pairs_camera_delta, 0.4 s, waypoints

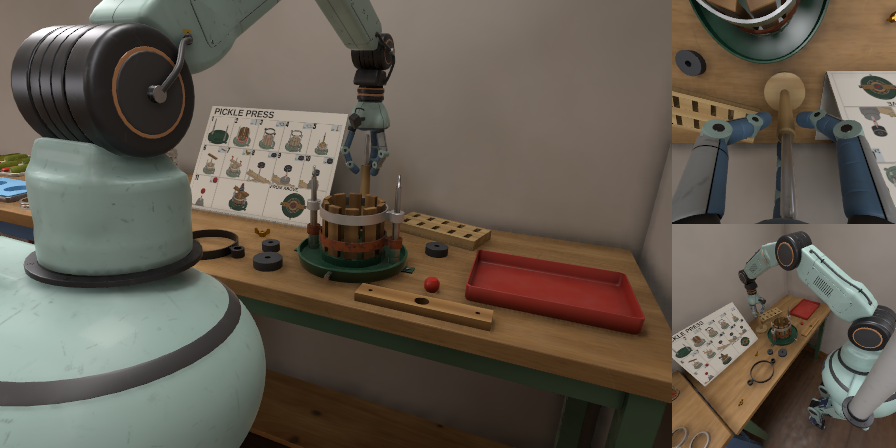R 71 -130 1027, -3 95 33, -59 -28 76, 34, tips 0 -25 146, 21 13 146, -22 13 146. Base. Camera 366, 2 -95 -32

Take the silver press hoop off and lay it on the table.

position x=+0 y=-14 z=-5 grip=+39 thumb thumb_x=+0 thumb_y=-25 thumb_z=+0 index index_x=+22 index_y=+12 index_z=+0 middle middle_x=-21 middle_y=+12 middle_z=+0 | base forward=+0 left=+0 turn_left=+0.0
